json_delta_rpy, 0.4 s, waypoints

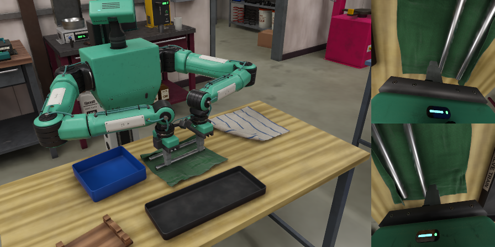R 575 -55 42, 0 0 -100, 100 5 0, 0. L 567 98 43, 0 0 -100, -100 -7 0, 0. Base. Camera 1462 -489 736, -76 44 -48, 53 85 -4

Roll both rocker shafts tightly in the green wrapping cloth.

{"right": {"position": {"x": -14.9, "y": 0.0, "z": -25.0}}, "left": {"position": {"x": -14.5, "y": -0.4, "z": -24.7}}, "base": {"forward": 0.0, "left": -0.1, "turn_left": 0.0}}
